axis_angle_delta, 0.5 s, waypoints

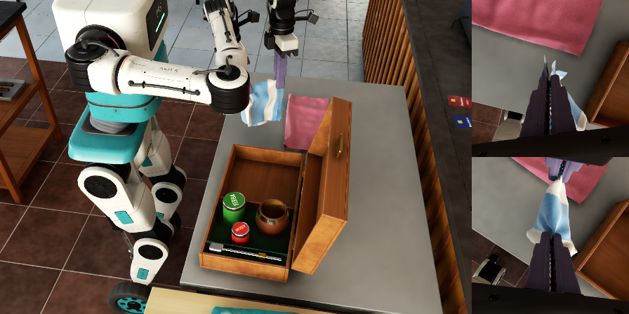R 375 26 184, 30 7 -95, 39 -92 5, 3. L 464 65 184, 3 -4 -100, 39 -92 5, 3. Base. Camera 451 -1074 973, -7 72 -69, 99 10 0

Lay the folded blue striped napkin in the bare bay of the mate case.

right position: 4.4 -13.5 1.8; rotation: -0.14 -0.13 0.98 34.3; gripper: 0.6
left position: 0.9 -9.0 1.9; rotation: -0.14 -0.13 0.98 34.4; gripper: 0.6
base: 0.0 0.0 0.0
